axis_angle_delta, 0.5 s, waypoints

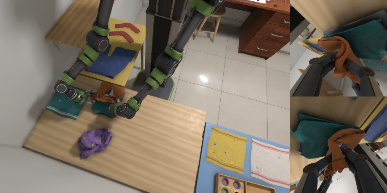R 522 -268 122, -57 39 -72, -78 -52 34, 1, tips 0 -13 145, 12 6 147, -12 5 148. L 503 -129 116, -58 -50 -64, 79 -54 -30, 0, tips 0 12 145, 12 -4 146, -12 -3 146. Base. Camera 785 203 1081, -38 -14 -91, -38 93 1

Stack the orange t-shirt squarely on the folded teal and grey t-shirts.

right position: 1.3 0.1 -1.7; rotation: -0.43 0.90 0.06 1.0; gripper: 0.0; thumb: 0.0 2.3 -1.1; index: 0.0 -1.9 -1.0; middle: 0.0 -1.9 -1.0
left position: 0.9 0.1 -1.3; rotation: 0.73 0.53 0.43 4.3; thumb: 0.0 -2.1 -1.1; index: 0.0 1.6 -0.8; middle: 0.0 1.6 -0.8
base: 0.0 0.0 0.0
